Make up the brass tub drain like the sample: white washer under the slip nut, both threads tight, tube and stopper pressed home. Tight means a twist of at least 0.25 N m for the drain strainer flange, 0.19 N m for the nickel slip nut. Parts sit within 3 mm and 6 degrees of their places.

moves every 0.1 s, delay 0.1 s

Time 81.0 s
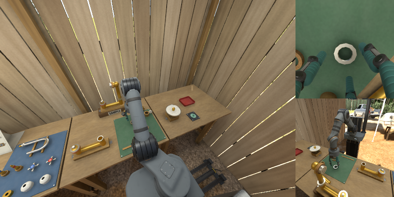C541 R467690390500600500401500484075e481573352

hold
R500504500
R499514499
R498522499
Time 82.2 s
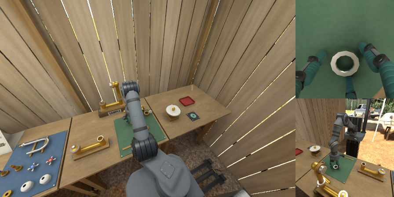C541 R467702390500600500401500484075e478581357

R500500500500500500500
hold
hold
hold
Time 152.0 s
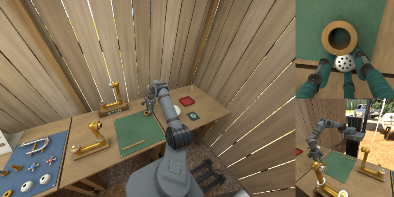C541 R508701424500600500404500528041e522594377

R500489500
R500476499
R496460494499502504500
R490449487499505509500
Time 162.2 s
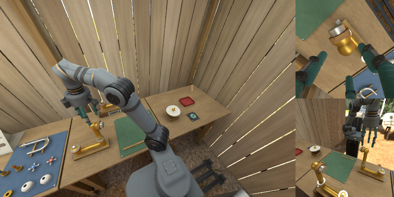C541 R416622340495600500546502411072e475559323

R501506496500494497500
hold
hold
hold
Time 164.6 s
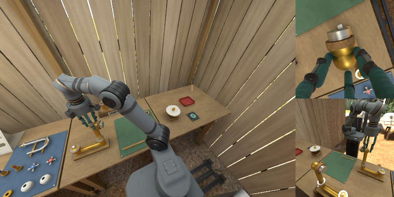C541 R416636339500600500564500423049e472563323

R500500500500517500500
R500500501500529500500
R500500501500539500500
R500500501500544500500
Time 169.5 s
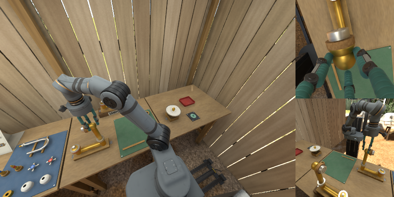C541 R416636339500600500420500561048e473563323

hold
hold
R500500500
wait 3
R500500500500500500524
hold
hold
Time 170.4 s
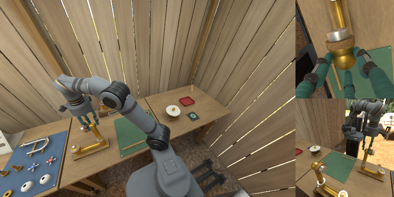C541 R415636339500600500420500561049e472563323

hold
hold
hold
R501499500
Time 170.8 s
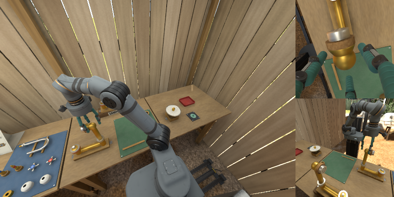C541 R415636339500600500420500561072e472563323

R502490499
R503479498
R504467497501500503500
R506460496503500506512
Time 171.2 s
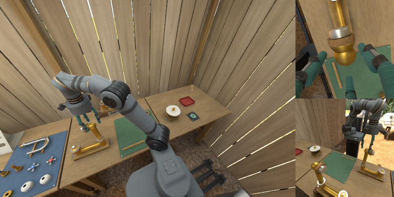C541 R416631338500600500421500561072e473561322

R514464492506500510500
R521475488508500513500
R526483486508500514500
R527489485507500513500
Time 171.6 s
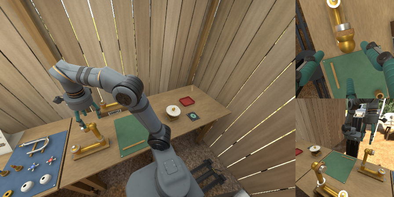C541 R422617335485598509422482560084e490553318

R525495485506500511500
R523499486505500509500
R516503490503500506500
R509506495501500503500
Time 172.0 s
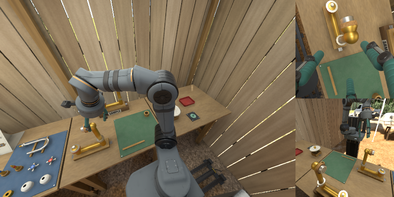C541 R433614329466592519427462557084e516547314

R503506498
hold
hold
R500500500500500500500
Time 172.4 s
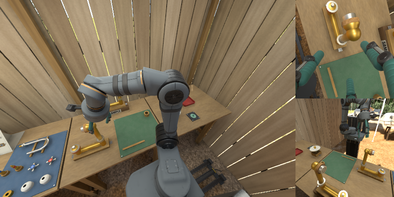C541 R435616327464591520428459556084e521547313

hold
hold
hold
hold
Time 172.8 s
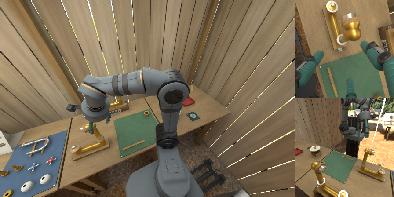C541 R435616328463591520428459556084e521547313

hold
hold
hold
hold
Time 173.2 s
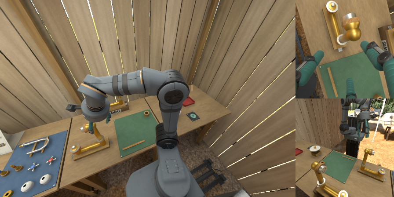C541 R435616328464591520428459556084e521547313

done
